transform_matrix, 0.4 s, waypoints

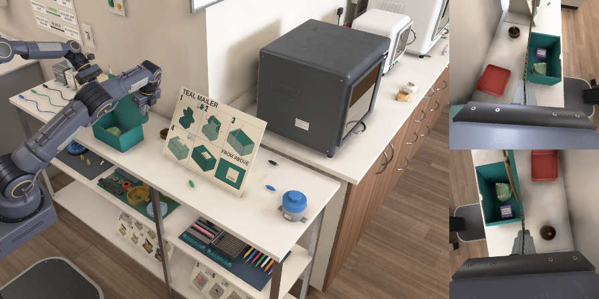R 651 -138 1026, 3 34 -94, 100 -7 0, 2. L 648 140 1021, 6 -64 -76, -100 -8 0, 2. Base. Camera -254 -1287 1937, 62 49 -62, 62 -79 -1
right matrix: 0.069 0.997 0.025 0.651 0.938 -0.073 0.340 -0.138 0.341 0.001 -0.940 1.026; gripper: 0.002
left matrix: 0.062 -0.997 0.056 0.648 -0.762 -0.084 -0.643 0.140 0.645 -0.003 -0.764 1.021; gripper: 0.002
base: 0.000 0.000 0.000

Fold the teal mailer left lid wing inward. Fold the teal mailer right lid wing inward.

right matrix: 0.345 0.928 0.137 0.635 0.874 -0.371 0.314 -0.135 0.343 0.011 -0.939 1.026; gripper: 0.000
left matrix: 0.284 -0.924 0.254 0.627 -0.708 -0.381 -0.595 0.135 0.647 -0.011 -0.763 1.021; gripper: 0.000
